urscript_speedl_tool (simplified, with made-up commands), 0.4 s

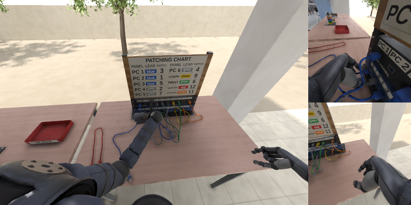R 446 476 174, -57 77 30, 47 0 88, 17, tips 15 24 124, 15 70 125, 6 43 74, -10 40 66, -21 39 60. L -103 592 509, -6 76 65, 100 0 9, 11, tips 15 -27 125, 15 -65 125, 6 -43 73, -10 -40 66, -22 -39 59. Base. Head 20 42. Camera 1471, 0 67 74, 100 0 0

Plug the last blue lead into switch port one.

right: speedl(in_tool([0.000, 0.000, 0.000, 0.00, 0.00, 0.00]), a=5)
right: rq_move(210)
right: set_thumb([0.000, 0.000, 0.000])
right: set_index([0.000, 0.000, 0.000])
right: set_middle([0.000, 0.000, 0.000])
right: set_ring([0.000, 0.000, 0.000])
right: set_little([0.000, 0.000, 0.000])
left: speedl(in_tool([0.000, -0.004, 0.001, 0.00, 0.00, 0.00]), a=5)
left: rq_move(242)
left: set_thumb([-0.002, -0.016, -0.002])
left: set_index([0.000, 0.012, 0.000])
left: set_middle([0.000, -0.002, 0.003])
left: set_ring([0.000, 0.000, 0.000])
left: set_little([0.000, 0.000, 0.000])
set_base([0.000, 0.000, 0.000])
set_head([0.00, 0.00])
